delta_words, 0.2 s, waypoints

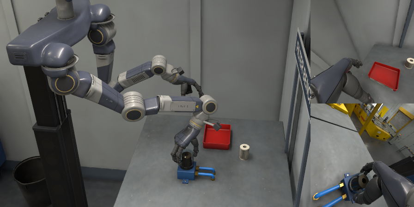R 72 1074 1329, 0 100 0, -87 0 -49, 67, tips 15 6 124, 24 88 125, 6 88 125, -10 40 66, -21 39 59. L 118 978 1621, 23 93 -28, -77 0 -63, 96, tips 15 12 123, 24 -105 124, 6 -106 125, -10 -40 66, -22 -39 60. Base. Camera 2014, -3 52 85, 100 5 0

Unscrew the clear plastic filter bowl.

R up 1 near 1 cw 6 open 1t500500500i500501500m500500500r500500500l500500499 L left 1 tipaway 0t500500500i499500500r500500500l501500500 B500500500
